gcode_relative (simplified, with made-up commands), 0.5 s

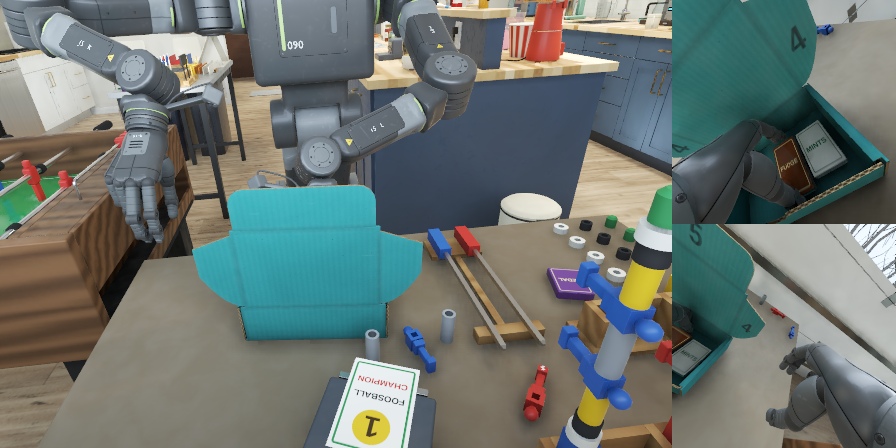R 487 -288 166, 2 0 -100, 99 -17 2, 60, tips 14 9 125, 24 84 125, 7 84 125, -10 40 67, -22 39 59. L 539 -68 27, 2 1 -100, -99 15 -2, 90, tips 15 5 125, 23 -99 126, 6 -101 125, -10 -42 56, -22 -42 51. Base. Camera 1067 -78 450, -87 9 -48, 13 99 -5

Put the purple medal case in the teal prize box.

T1 G91 G1 X0.0 Y0.0 Z0.0 A0.0 B0.0 C0.0 S60.4
T2 G91 G1 X-7.3 Y4.5 Z69.8 A0.0 B0.0 C0.0 S92.0
T2 M100 (thumb) -0.2 1.6 -0.4
T2 M100 (index) 1.1 1.2 0.0
T2 M100 (middle) 0.0 2.6 0.0
T2 M100 (ring) 0.4 2.1 10.0
T2 M100 (little) 0.3 1.7 8.6
